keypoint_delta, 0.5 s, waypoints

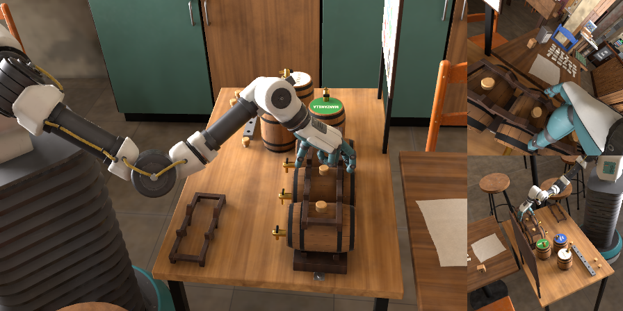R 139 748 924, -1 100 2, 98 1 -17, 96, tips 15 -12 123, 24 105 125, 6 106 125, -10 40 66, -21 39 60. Base. Camera 918, -6 60 79, 100 10 0

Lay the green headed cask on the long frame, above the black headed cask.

R503476528504500495498499514t500500501i500500500m500500500r500500500l500500500 B500500500
